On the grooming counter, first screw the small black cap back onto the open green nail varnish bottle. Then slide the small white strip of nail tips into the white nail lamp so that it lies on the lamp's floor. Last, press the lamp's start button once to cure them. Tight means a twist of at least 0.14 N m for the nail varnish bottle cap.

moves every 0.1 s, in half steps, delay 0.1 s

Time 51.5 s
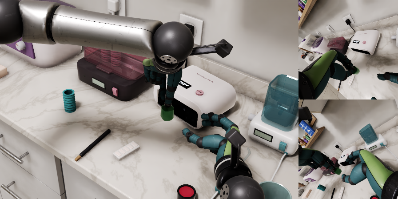C536 R531637411435529571574500567042t515519624i524576625m507576625r490540566l479539559e539638275 L514633434500600500499500400006t515464624i525443626m506445625r490457556l478458551e428582428

R529468423462500465500i500501500 L494526493501576498500
R525470428464500465500t500499500 L494526493499578497500e428502520
R520474439468500471500 L495526492499580497500e430500517
R514482456477498481500 L493524491501580498500e436502512
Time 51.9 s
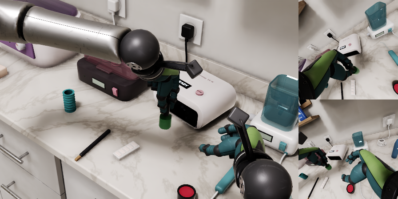C536 R537632394449562559575500566045t515517625i524577625m507577626r490540566l479539560e548627267 L513639432501600500445500417006t515464624i525443626m506445625r490457556l478458551e413583433

R506492477487498489500m500500499 L492526493501580498500e443504509
R503498492 L492526493498580499500e455502507
L494526493498578499500e467500503
L496524494499574497500e484490503
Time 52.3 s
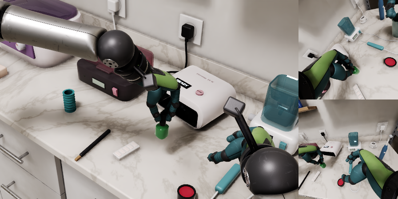C536 R539631389453571553575500567045t515517625i524577625m507577625r490540566l479539560e551624266 L511644430501600499407501463006t515464624i525443626m506445625r490457556l478458551e403583434

L496522494499572497500e495494502
L495520496499568497500
L496522494501566498500
L496522494501568498500
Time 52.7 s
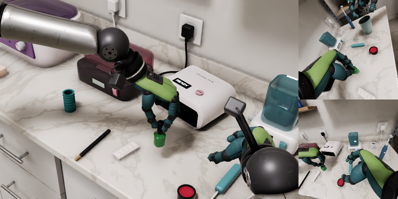C536 R539631389453571553574500567045t515517625i524577625m507577625r490540566l479539560e551624266 L510649429502600498401502515005t515464624i525443626m506445625r490457556l478458551e404585434

L496520492501568498500
L496520494501558498500t504481493i496517493m500506497
L496522494500544500500
L499530497500526500500
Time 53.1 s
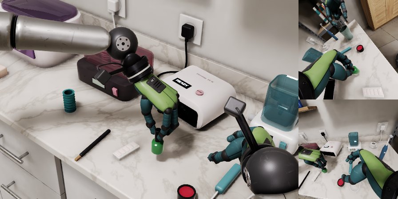C536 R539631389453571553574500567045t515517625i524577625m507577625r490540566l479539560e551624266 L510653428502600497416503554005t515464624i525443626m506445625r490457556l478458551e408592432

L500536500500512500500
L500530500
L500518500e504502500
L500508500
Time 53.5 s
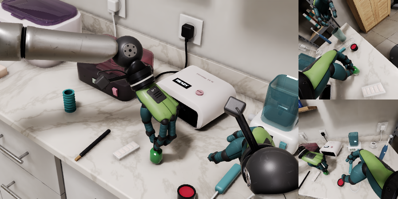C536 R539631389453571553574500567045t515517625i524577625m507577625r490540566l479539560e551624266 L509661427502600497424503565005t515464624i526444626m507445625r490457556l478458551e412596430

hold
hold
L500504500
L500506500
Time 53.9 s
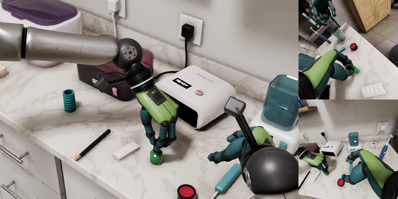C536 R539631389453571553574500567045t515517625i524577625m507577625r490540566l479539560e551624266 L509661427502600497424503564005t515464624i526444626m507445625r490457556l478458551e412596430

Lt505480493
hold
hold
Lt503490497i497508497m499503499
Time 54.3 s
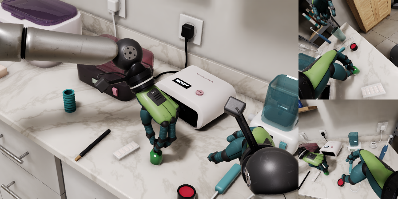C536 R539631389453571553574500567045t515517625i524577625m507577625r490540566l479539560e551624266 L509661427502600497424503564005t515464624i526444626m507445625r490457556l478458551e412596430

Lt499500500i500501500m500501500
Lt500501500i500499500m500499500
Lt500501500i500498500m500498500
Lt500501500i500498500m500497500
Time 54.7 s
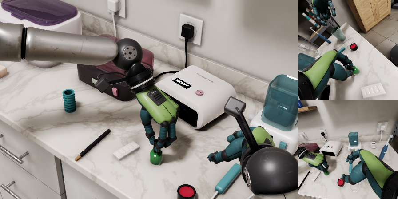C536 R539631389453571553574500567045t515517625i524577625m507577625r490540566l479539560e551624266 L509661427502600497424503564008t514467625i527442626m507444625r490457556l478458551e412596430

Lt500502500i500498500m500497500
Lt501508499i500490499m500491500r500502503l500502503
Lt501512500i499486499m500487500r500501503
Li499489499m500488500r500502506l501502506
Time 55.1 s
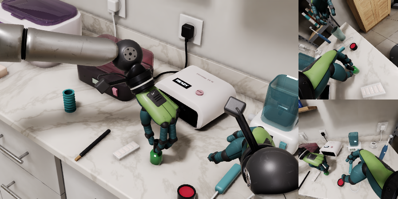C536 R539631389453571553574500567045t515517625i524577625m507577625r490540566l479539560e551624266 L509662427502600497424503564020t515471624i527436626m507437625r490458557l478459552e412596430

Lt500505500i498495500r500500504l501500504
Li498499500r500501502l501500502
Lr500500502l500500502
hold
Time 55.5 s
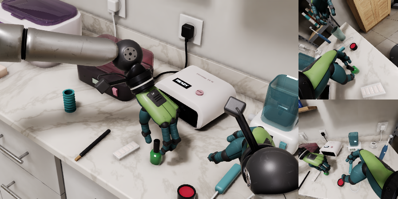C536 R539631389453571553574500567045t515517625i524577625m507577625r490540566l479539560e551624266 L509662427502600497424503564036t515478624i524428625m507428625r490459562l479460556e412596430

Lr500500502
Lr500500502l500500502
hold
L500486500
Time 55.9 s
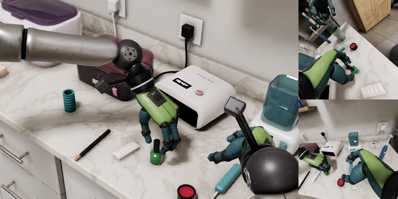C536 R539631389453571553574500567045t515517625i524577625m507577625r490540566l479539560e551624266 L509662427502600497424503564036t515478624i524428625m507428625r490459565l478461559e412596430

L500462500r500501501
L500446500
L500444500
L499458502
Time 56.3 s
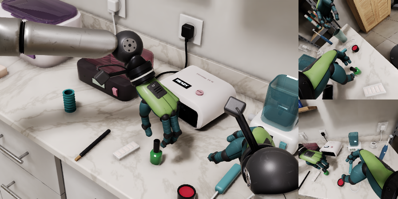C536 R539631389453571553574500567045t515517625i524577625m507577625r490540566l479539560e551624266 L509653427502600497423503564036t515478624i524428625m507428625r490460566l478460560e411592432

L500480500
hold
hold
hold
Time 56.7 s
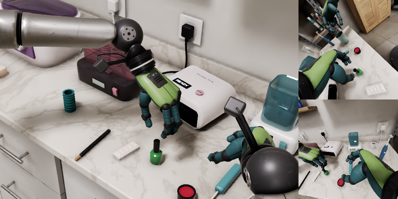C536 R539631389453571553574500567045t515517625i524577625m507577625r490540566l479539560e551624266 L509649427502600497423503564036t515478624i524428625m507428625r490460566l478460560e410591432

Lt500504501i499495501m499504498
Lt500514502i497484502m498517488
Lt500524501i496476501m499528468
Lt500525499i495474498m500522459
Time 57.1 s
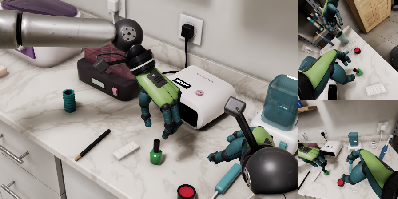C536 R539631389453571553574500567045t515517625i524577625m507577625r490540566l479539560e551624266 L509649427502600497424503564041t515483625i523421627m506434621r490460566l478460560e410591432

Lt500520496i494483496m501510465
Lt500511497m501502484
Lm501501494
Lm500500497
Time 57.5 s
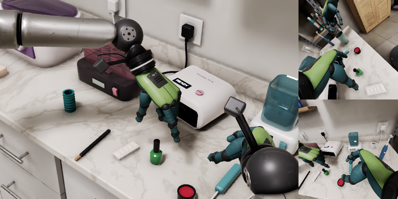C536 R539631389453571553574500567045t515517625i524577625m507577625r490540566l479539560e551624266 L509649427502600497424503564070t515511623i516396624m506456577r490460566l478460560e410591432

hold
hold
hold
hold
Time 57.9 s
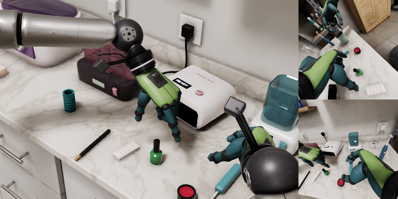C536 R539631389453571553574500567045t515517625i524577625m507577625r490540566l479539560e551624266 L509649427502600497424503564072t515512623i515395624m506456574r490460566l478460560e410591432

hold
hold
hold
hold
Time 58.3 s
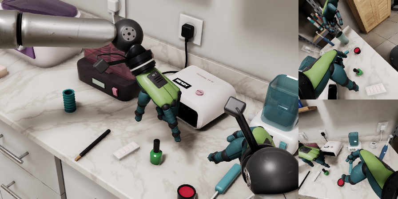C536 R539631389453571553574500567045t515517625i524577625m507577625r490540566l479539560e551624266 L509649427502600497424503564072t515512623i515395624m506456574r490460566l478460560e410591432

L496500500497490497500t500490502i500511502
L489498502494476493500t500485502i500516502e461496507
L482496502491458490500t500484501i500516501
L480496503488446487500t500489500i500512500
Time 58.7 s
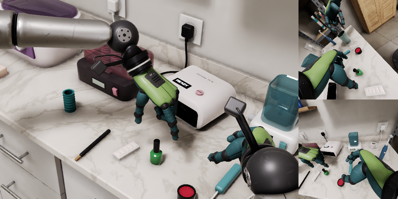C536 R539631389453571553574500567045t515517625i524577625m507577625r490540566l479539560e551624266 L508649427505600494416508554054t515501625i515408625m506456574r490460566l478460560e403590433

L473498503484438486500t500490500i500512500
L473500503484434486500t500488500i500505500
L476500502484438486500t500495500i500505500e436476500
L479500499486448486500t500497500i500504500e448496496
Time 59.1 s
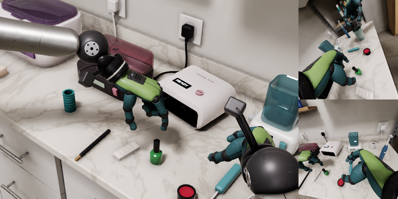C536 R539631389453570553574500567045t515517625i524577625m507577625r490540566l479539560e551624266 L503648428519597489402520509034t515487625i515419625m506456574r490460566l478460560e386587433

L480502497488452487500t500498500e450532486
L481506499488448487500e450564475
L480508501486444486500i500503500e455578466
L478508502486440486500i499500500
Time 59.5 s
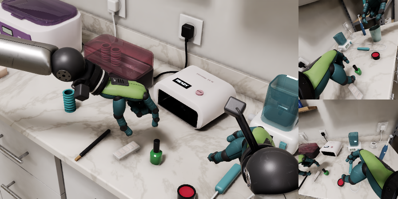C536 R539631389453570553574500567045t515517625i524577625m507577625r490540566l479539560e551624266 L500649427531594489407528474030t515485625i515423625m506456574r490460566l478460560e378595430

L475510504486434486500t500499500
L476512502485430484500i500499500
L477514500484426481500
L477516500484424481500
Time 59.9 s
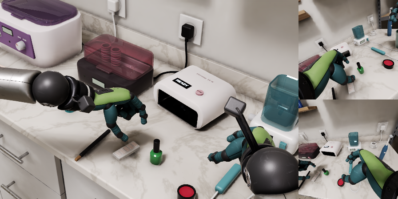C536 R539631389453570553574500567045t515517625i524577625m507577625r490540566l479539560e551624266 L495651428545589497434531432029t515484625i515423625m506456574r490460566l478460560e371613421

L477516498483426483500
L480518497483426483500
L482522497483426483500
L484524496482426485500
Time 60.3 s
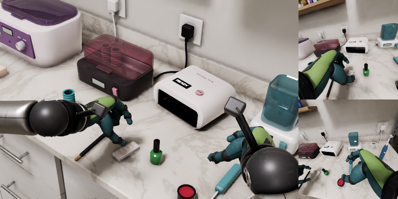C536 R539631389453571553574500567045t515517625i524577625m507577625r490540566l479539560e551624266 L489654428555582516493524403029t515484625i515423626m506456574r490460566l478460560e378635405

L485524494482428485500e570560443
L487522495482430485500e571548447
L489520496483436487500e567538450
L493516495486448491500e560528460
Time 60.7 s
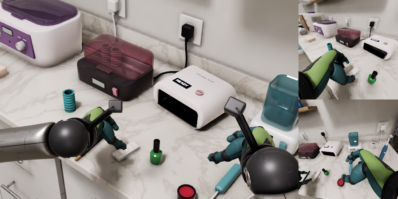C536 R539631389453571553574500567045t515517625i524577625m507577625r490540566l479539560e551624266 L486658429552579532540510409029t515484625i515423626m506456574r490460566l478460560e388644396

L497512497492464493500
L499508497495476496500
hold
L501502498498498499500
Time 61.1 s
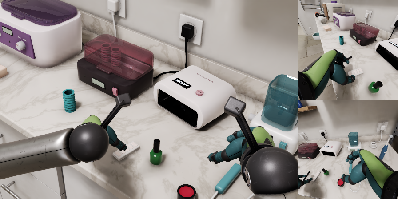C536 R539631389453571553574500567045t515517625i524577625m507577625r490540566l479539560e551624266 L484660428546579541566501425029t515484625i515423626m506456574r490460566l478460560e397649389

hold
hold
L507522505500502500500t500498500i500502500
L511544506t500493499i500506499m500500499r500500499l501500499
